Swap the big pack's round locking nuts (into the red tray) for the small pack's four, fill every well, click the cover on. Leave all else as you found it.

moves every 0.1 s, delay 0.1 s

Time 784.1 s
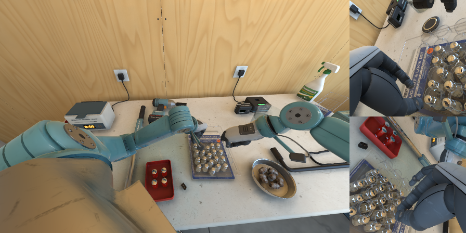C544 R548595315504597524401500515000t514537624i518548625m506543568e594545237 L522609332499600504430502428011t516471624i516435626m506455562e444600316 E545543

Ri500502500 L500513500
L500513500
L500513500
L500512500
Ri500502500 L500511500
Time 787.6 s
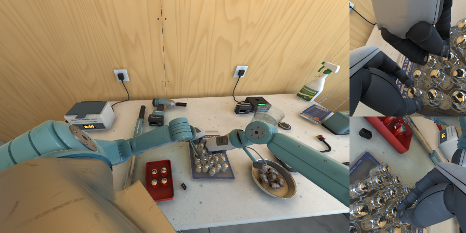C544 R538612318504597524401500515000t513540624i517549625m506543569e587554242 L522620332499600505430502429011t516471624i516435626m506455562e438602311 E545543

R515470486t502494500i499509501m500500503e519481485 L500499500
R515476486t502486500i497522502m500500505e516486486 L500497500
R511483489t502486501i498519501e511491489 L500495500
R505491495e505495495 L500494500
Rt500495500i500504499
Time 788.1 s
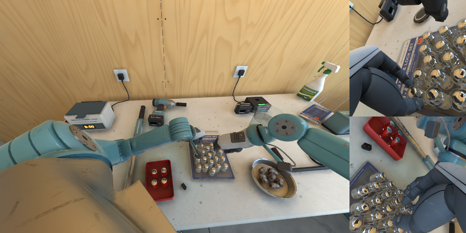C544 R543601313504597524401500515013t515527624i515567626m507543574e594547236 L522620332498600504430502429011t516471624i516435626m506455562e439602311 E545543

hold
hold
R500500499 L500496500
hold
hold
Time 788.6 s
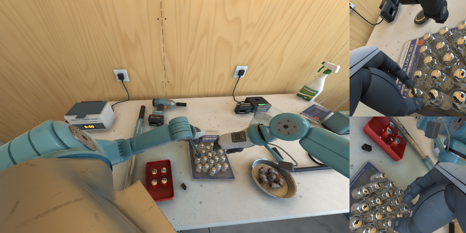C544 R544601313504597524401500515017t515524624i515569625m507543574e594547236 L522619332499600504430502429011t516471624i517436626m506455562e439602312 E545543

R508497496t500497500i500503500 L500499500
R516494491t500492500i500508500 L500501500t503477492i503525490
R522492487t500487500i500513500 L500503500t501492498i501509498
R525491485t500488500i500512500 L500502500t500501500i499500500
R527490485 L500502499i499499500
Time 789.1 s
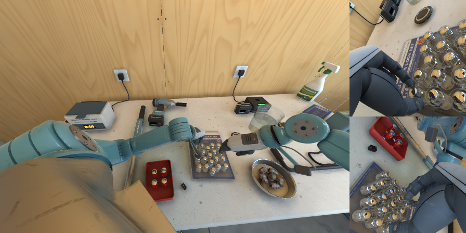C544 R552598308504597524401500515034t515513624i515581626m506543574e599546230 L522620333499600505430503429013t516473624i518435626m506455562e438602311 E545543

R527490485e513494481 L500501499500500501500t500501500i500498500
R527490485e512493481 L499496499t500501500i500498500e501497505
R526491485e510495482 L499489500t500505500i500495500m500500502
R523492487e508497484 L499480503i499494499m500501506
R519493489e507497487 L496475508t499501500i498498499m500502507
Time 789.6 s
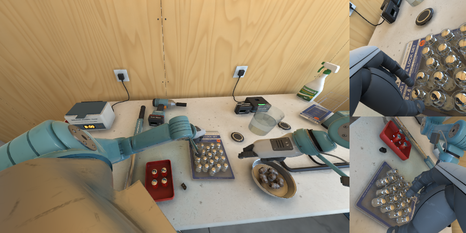C544 R566593300504597524401500515039t515510624i515584625m506543574e605544220 L522615333499600505430503429020t516477624i517429626m506456565e440601314 E545543

R511496494 L490473521t499505500i498495499m500501507
L483473533t499510500i499491500m500500506
R500500500 L479473540t500513500i500488500
L479474542
L483479536m500500501
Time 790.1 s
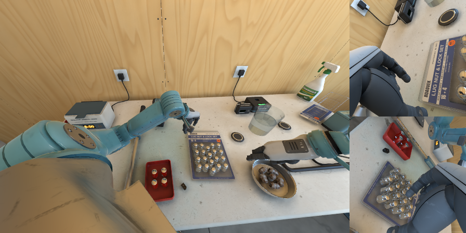C544 R569591298504597524401500515039t515510624i515584625m506543574e606543217 L513600350499600505430502429037t515489624i515417625m506457573e436592323 E545543

L487484526
L493492513
L498497505
hold
hold
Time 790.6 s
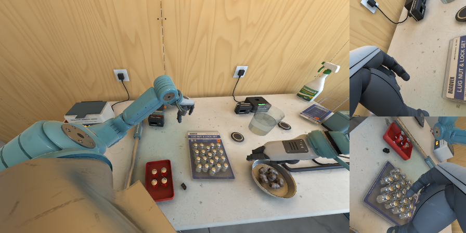C544 R569591298504597524401500515039t515510624i515584625m506543574e606543218 L509596357499600505430502429040t515491624i515416625m506457574e434589326 E545543

hold
hold
hold
hold
hold
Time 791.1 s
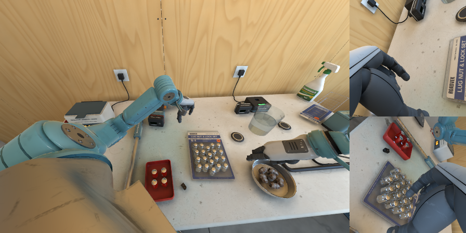C544 R569591298504597524401500515039t515510624i515584625m506543574e606543218 L509596357499600505430502429040t515491624i515416625m506457574e434589326 E545543

hold
hold
hold
hold
hold
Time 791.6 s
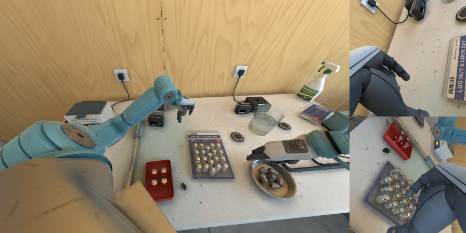C544 R569591298504597524401500515039t515510624i515584625m506543574e606543218 L510596357499600505430502429040t515491624i515416625m506457574e434589326 E545543

done
